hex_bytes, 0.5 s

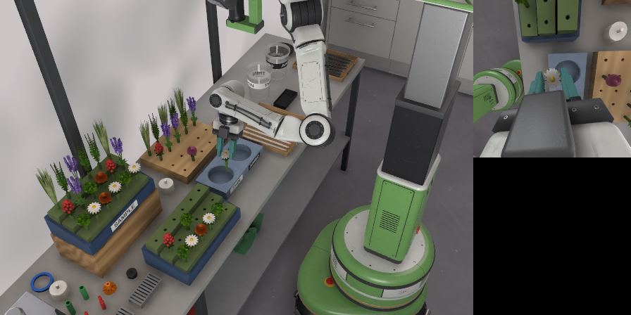R -97 1255 1302, -13 94 -32, -93 0 37, 35. Base. Camera 2192, -3 70 71, 100 5 0

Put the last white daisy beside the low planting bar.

D1160897B8E77EC589A58800800800
